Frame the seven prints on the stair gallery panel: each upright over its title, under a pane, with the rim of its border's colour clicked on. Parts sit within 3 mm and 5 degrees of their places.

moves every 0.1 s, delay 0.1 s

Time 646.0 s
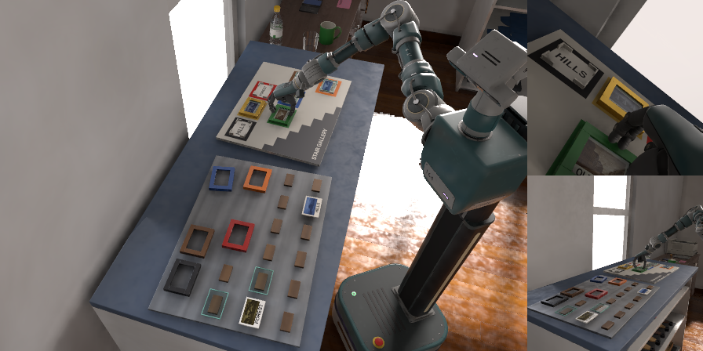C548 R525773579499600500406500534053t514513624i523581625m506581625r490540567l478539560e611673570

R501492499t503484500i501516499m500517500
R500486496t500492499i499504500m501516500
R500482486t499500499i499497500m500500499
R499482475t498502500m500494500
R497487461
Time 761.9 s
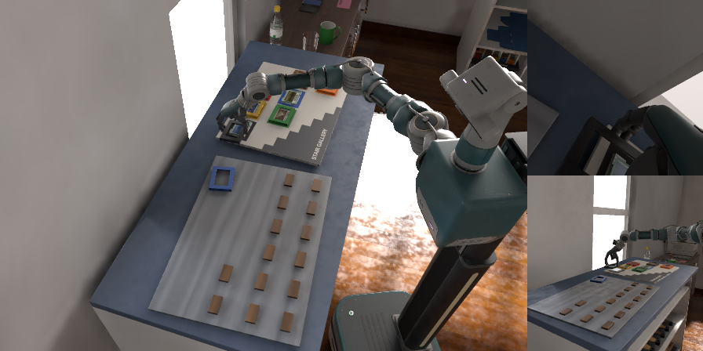C548 R482765549511599500406510532070t515506624i524591625m507591625r490542556l478542551e583703541

R507509530501501500500e500504499
R505511515e498506498
R503511504e497505498
R501506499e497504498
Re495500499
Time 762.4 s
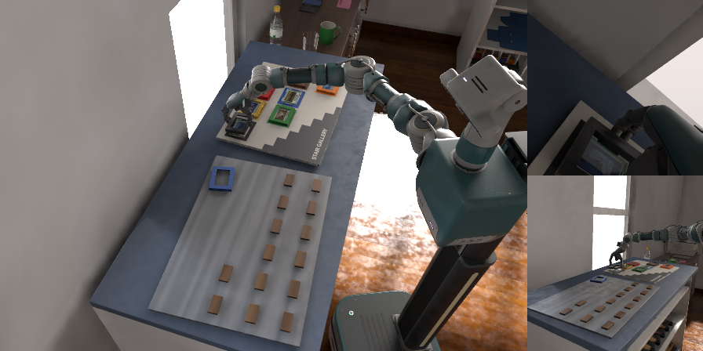C548 R484771560511599501406510533070t515506624i524591625m507591625r490542556l478542551e583704541

hold
hold
hold
R502502499
R503504498
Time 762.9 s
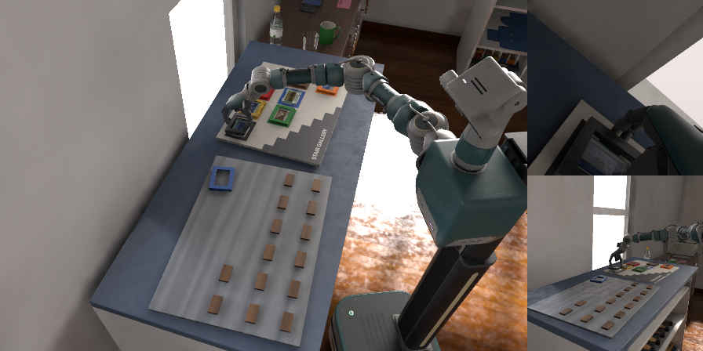C548 R484771560511599501406510533070t515506624i524591625m507591625r490542556l478542551e583704541

R503504498500500499500
R502503499
R501502500
R502500501499500501500
R503499500498500501500
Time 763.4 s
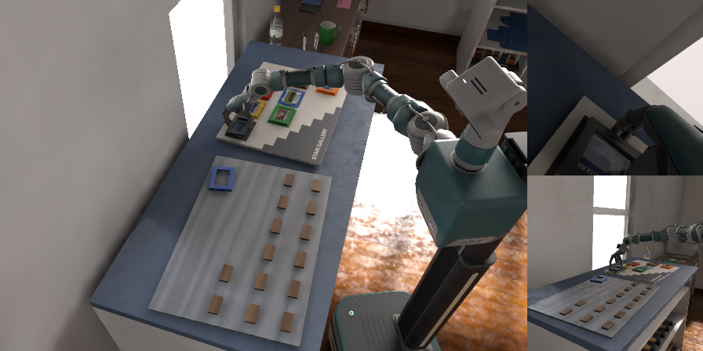C548 R485773561512599501406511533070t515506624i524591625m507591625r490542556l478542551e583704541

R504499499498500502500
R504500499499500503500
R504501499500500505500
R503502499501500506500
R503503498502500507500
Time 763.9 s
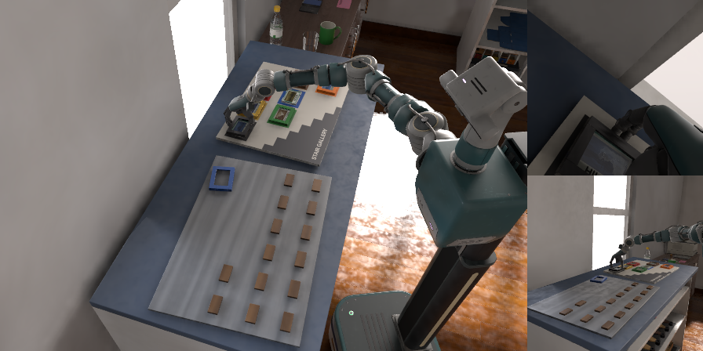C548 R485774560505600499406505533070t515506624i524591625m507591625r490542556l478542551e586704543

R503502498502500505500
hold
hold
Rt500518499i500491500m499491499r500501500
R501500499t500506500i500497500m500497500
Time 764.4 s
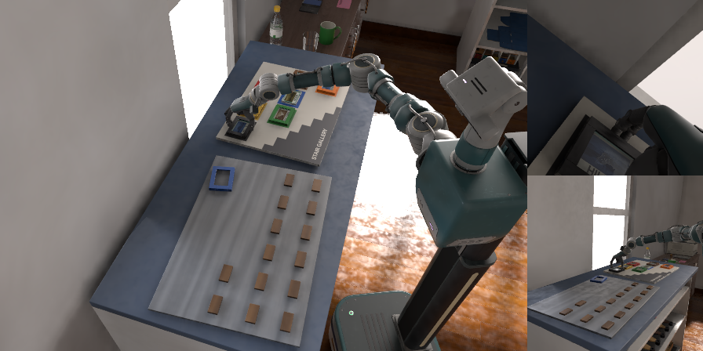C548 R486775560500600501405500533071t516506624i524591625m506591625r490542556l478542551e588703543

R501499499t500499500i500501500m500501500r500499500
R502498499t500499500i500501500m500501500r500499500
R502497499t500499500i500502500m500502500
R501495499t500498500i500502500m500502500
R500492499t500496500i500504500m500504500
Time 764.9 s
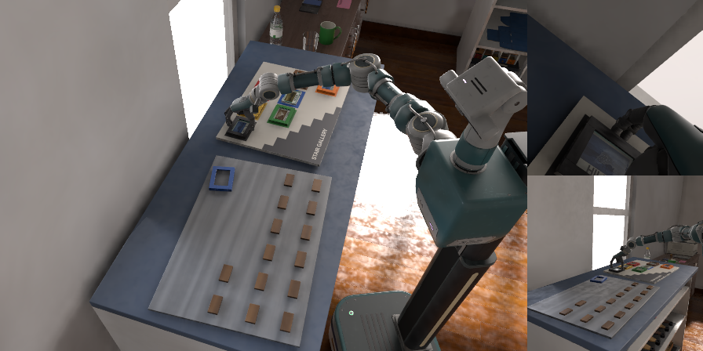C548 R486775560501600501405500533076t516503624i524594625m507594625r490542556l478542551e588703543

R499491499499501501500t500495500i500503500m500503500r500500501l500499501
R499494499i499500500m500501500r500498503
R501497499i500498500m500499500r500499506l500499504
Rr500499504l501499503
Rt499500500r500500503l501499506
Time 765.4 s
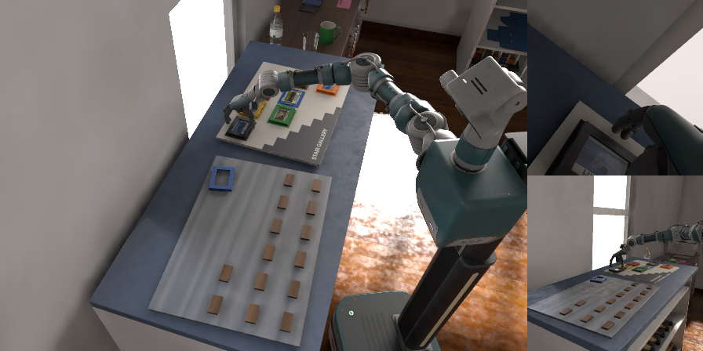C548 R485772561500600500406500533082t516498624i524595625m507596625r490540561l478540554e588703544

R501499499t499503500i500497500m500497500r500500505l501499506
Rt500509500i500491500m500492500
Rt500512500i500487500m500488500l500500502
Rt500511500i500494500m500488500
Rt500506500i500497500m500497500l500500499
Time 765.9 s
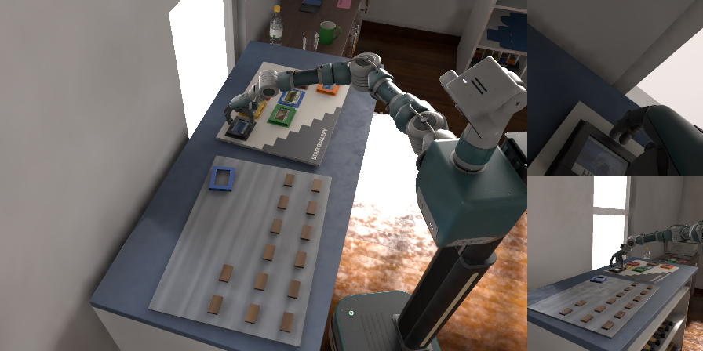C548 R485772561500600500406500533059t515509624i524584625m507584625r490540566l479539560e588703544

Rt500501500i500498500m500499500l501500500
Rt500501500i500499500m500499500
Rt500509499i499495500m500493499r500500498l500500499
Rt500501500i500498500m500498500r499500500l499500500
Rt500505500i500496500m500497500l500500499
Rt500497500i500501500m500502500r500500501l500500501
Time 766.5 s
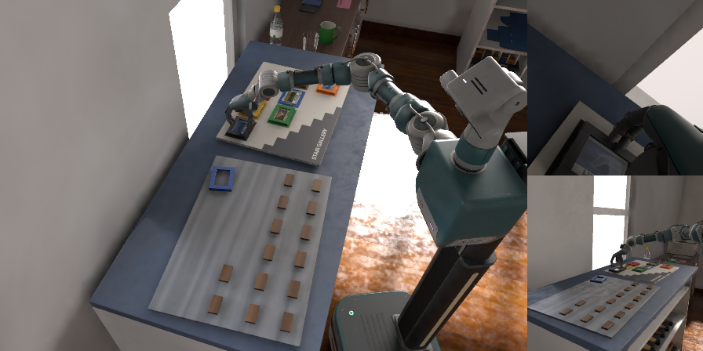C548 R485772561500600500406500533048t515516624i524579625m507579625r490540566l478539559e588703544

R501500499i500501500
R501502499
R502505498
R502507498
R502510499
R501513499t500499501m500500501
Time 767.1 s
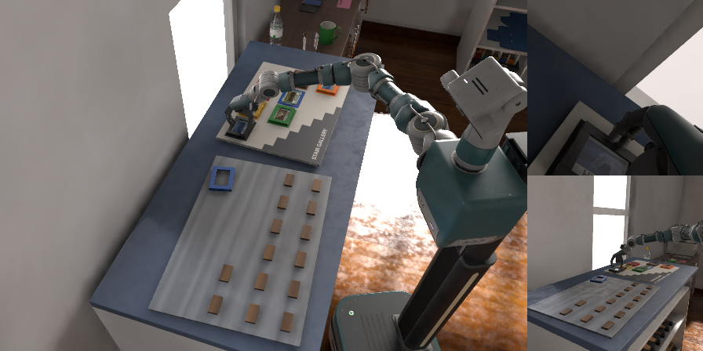C548 R485773561499600500406499534052t515514624i524581625m507581625r490540566l478539560e588703543

R502516499t500499501
R502518498t500499501
hold
Rm500501501
hold
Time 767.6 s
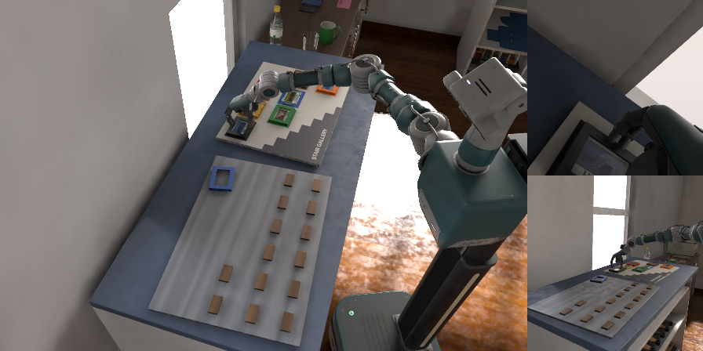C548 R485773561499600499406499534052t515513624i524581625m506580625r490540566l478539560e587704543

Rm500502501
R503516498t500496500i500503500m500505501
R503507498t500490500i500510500m499512501
R502497498t501481500i500518500m499520501
R501491499t501475498i500522499m499528499
R500487497t500485498i500514499m500522498
R501483487501499500500t500495499m501506499
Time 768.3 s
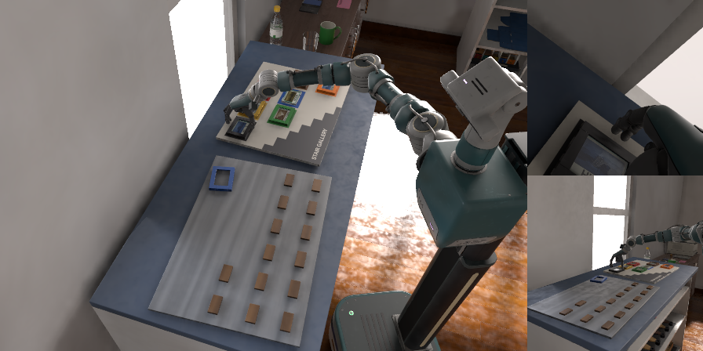C548 R485771561500600500406500534095t516492624i524601625m505604625r490540566l478539560e588703544

R499481477501498500500t500500501m501497501
R495486466500496500500t500501501i500499501m500495501
R492492456500494500500
R491497451500494500500
R491499450500494500500m500499500
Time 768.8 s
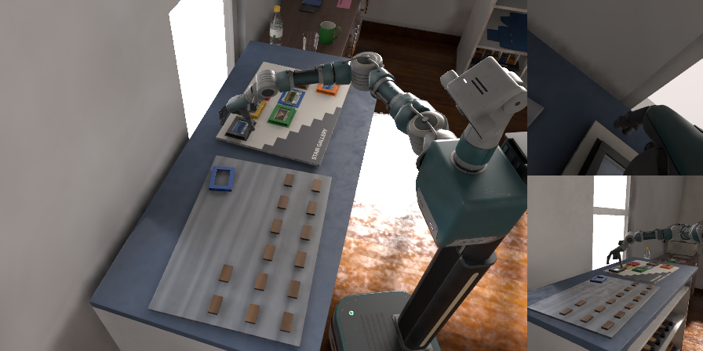C548 R482765545500600501404500527096t515490624i524603625m506604625r490540566l478539560e587702543

R491500449500493500500
R491499450500493500500
R491499450499494500500
R491500450499494500500
R492501451500494500500e480505489
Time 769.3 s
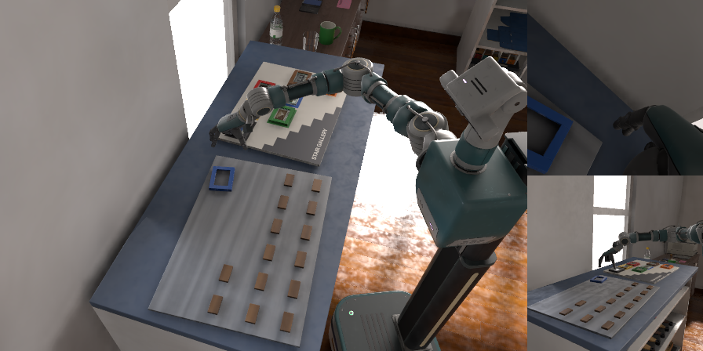C548 R476765518500600500401500516096t515490624i524603625m506603625r490540566l478539560e578706539

R492502452500494500500e480504488
R493507461500495500500
R496512471500496500500
R499512485
R500510494
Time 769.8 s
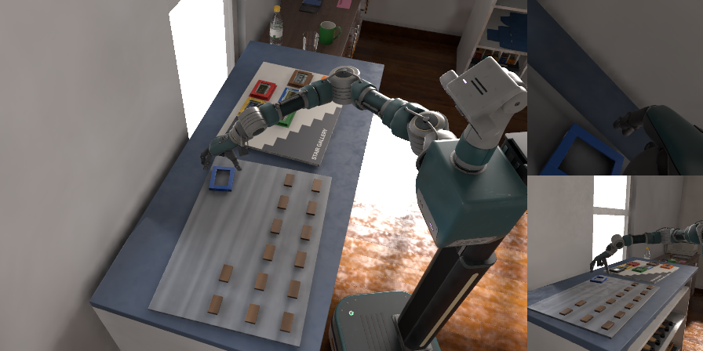C548 R472769497500600500400500506096t515490624i524603625m506603625r490540566l478539560e570709534

R501506499
hold
hold
hold
R501503499t500505500i500495500m500495500
R501508499
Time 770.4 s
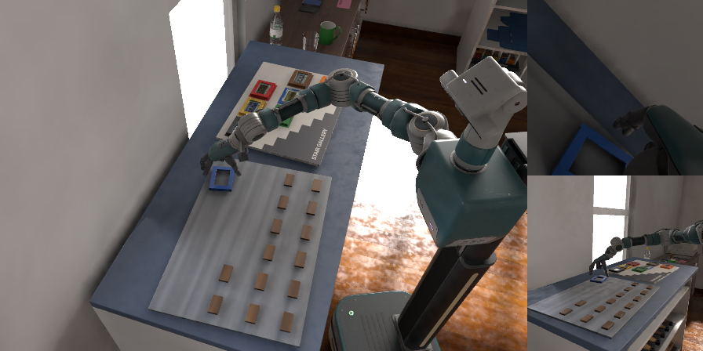C548 R472771497500600500400500506096t515491624i524603625m506603625r490540566l478539560e570710533

R501511499t500506500i500496500m500495500
R501511500t500505500i500496500m500495500
R501509500t500506500i500495500m500495500
R501505499t500506500m500495500
R501502499t500506500i500496500m500495500
